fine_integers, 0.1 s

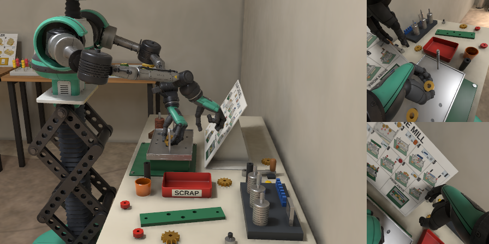R 560 -244 175, 0 1 -100, 98 18 0, 50, tips 15 14 124, 24 79 125, 6 79 125, -10 40 66, -22 39 60. L 405 -192 100, -37 -21 -90, -78 60 18, 20, tips 15 -27 124, 24 -62 125, 6 -62 125, -10 -43 56, -22 -42 51. Base. Camera 478 -1682 692, -1 95 -33, 100 1 0
56049,-24402,17530,-20024,-24129,-60,4995,1480,1418,12405,2385,7879,12500,588,7948,12495,-985,3995,6574,-2158,3921,5974,40520,-19202,9963,12429,-23974,291,1963,1549,-2743,12409,2417,-6175,12501,599,-6237,12479,-1002,-4311,5591,-2189,-4204,5116,0,0,0

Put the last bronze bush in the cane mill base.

56052,-24386,17529,-20024,-24132,-58,4974,1483,1424,12406,2384,7846,12497,586,7883,12489,-987,3996,6556,-2140,3921,5976,40410,-19215,9826,12519,-23947,429,516,1796,-4316,11979,2218,-5102,12158,595,-5865,12350,-1013,-4337,5570,-2153,-4202,5117,1,1,0
